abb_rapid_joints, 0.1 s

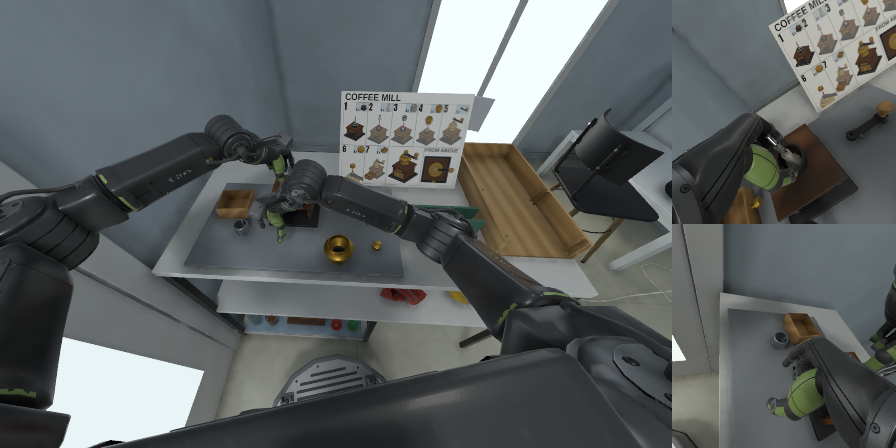R joints 57 13 -62 95 -131 72 -147, 473 92 92, -13 16 -98, 77 64 0, 35, tips 15 12 125, 15 81 126, 6 43 74, -10 40 66, -22 39 60. L joints 82 26 -83 81 -113 54 -137, 608 26 146, -3 -22 -98, -94 34 -5, 18, tips 15 -23 124, 15 -71 125, 6 -43 74, -10 -40 65, -21 -39 59. Torso joints 357. Base. Camera 98 -13 559, 61 -11 -78, -18 -98 0
T_ROB_R: MoveAbsJ [57.4,12.8,-62.4,95.3,-131.1,71.8,-147.2], vmax, fine, tool0;
T_ROB_R: g_MoveTo 35.1;
T_ROB_R: Set_thumb [15.2,12.0,124.6];
T_ROB_R: Set_index [15.2,80.9,125.6];
T_ROB_R: Set_middle [5.9,43.3,74.5];
T_ROB_R: Set_ring [-9.7,40.2,66.1];
T_ROB_R: Set_little [-21.6,39.1,60.1];
T_ROB_L: MoveAbsJ [82.4,26.4,-82.8,81.3,-113.4,53.9,-137.0], vmax, fine, tool0;
T_ROB_L: g_MoveTo 18.3;
T_ROB_L: Set_thumb [14.9,-23.5,124.2];
T_ROB_L: Set_index [15.2,-70.6,125.3];
T_ROB_L: Set_middle [5.8,-42.9,73.6];
T_ROB_L: Set_ring [-9.7,-40.3,65.3];
T_ROB_L: Set_little [-21.3,-39.0,59.3];
Set_torso [357.0];
Set_base [0.0,0.0,0.0];

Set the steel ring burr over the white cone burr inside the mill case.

T_ROB_R: g_MoveTo 35.2;
T_ROB_R: Set_thumb [15.2,11.7,124.5];
T_ROB_R: Set_index [15.1,81.1,125.1];
T_ROB_R: Set_middle [5.9,43.2,73.7];
T_ROB_R: Set_ring [-9.7,40.3,65.8];
T_ROB_R: Set_little [-21.3,38.4,59.6];
T_ROB_L: MoveAbsJ [82.6,26.5,-82.7,81.4,-113.1,54.1,-137.1], vmax, fine, tool0;
T_ROB_L: Set_thumb [15.4,-23.6,124.2];
T_ROB_L: Set_index [15.0,-70.9,125.0];
T_ROB_L: Set_middle [5.7,-43.1,74.0];
T_ROB_L: Set_ring [-9.7,-40.3,65.5];
T_ROB_L: Set_little [-20.9,-39.2,59.8];
